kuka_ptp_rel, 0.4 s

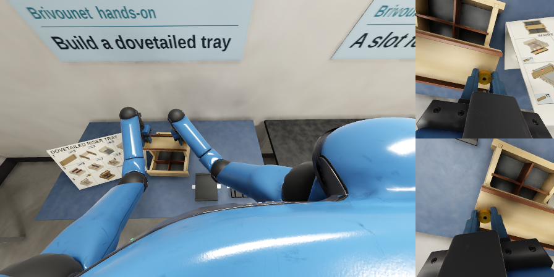R joints -23 27 83 0 -109 -166, 548 -16 212, 0 0 -100, -16 99 0, 24. L joints -3 33 73 0 -106 166, 623 189 214, -1 0 -100, 28 96 0, 26. Torso joints 829. Base. Camera 98 -21 921, 51 -17 -84, -31 -95 0

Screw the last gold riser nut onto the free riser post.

R: PTP_REL {A1 0.03, A2 0.08, A3 -0.18, A4 0.01, A5 0.08, A6 -0.02}
R: GRIP(0.0)
L: PTP_REL {A1 -0.09, A2 -0.26, A3 -0.04, A4 0.00, A5 0.27, A6 0.09}
L: GRIP(0.0)
